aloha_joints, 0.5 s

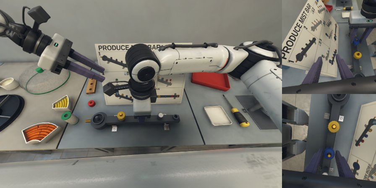R joints 85 16 -83 119 89 -97 -167, 309 -13 98, 0 0 -100, 100 -1 0, 43. L joints 80 64 -66 112 -67 70 -33, 447 147 212, 13 -65 -75, -98 -19 0, 46. Torso joints 369. Base. Head -3 54. Camera 143 -4 479, 59 -3 -81, -5 -100 0
[1.390, 1.114, -1.143, 1.947, -1.166, 1.228, -0.577, 0.36, 1.488, 0.286, -1.454, 2.075, 1.546, -1.688, -2.920, 0.34, 0.369, 0.000, 0.000, 0.000, -0.052, 0.943]

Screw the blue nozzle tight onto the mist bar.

[1.390, 1.114, -1.143, 1.947, -1.166, 1.228, -0.577, 0.36, 1.488, 0.286, -1.454, 2.075, 1.546, -1.688, -2.913, 0.22, 0.369, 0.000, 0.000, 0.000, -0.050, 0.941]
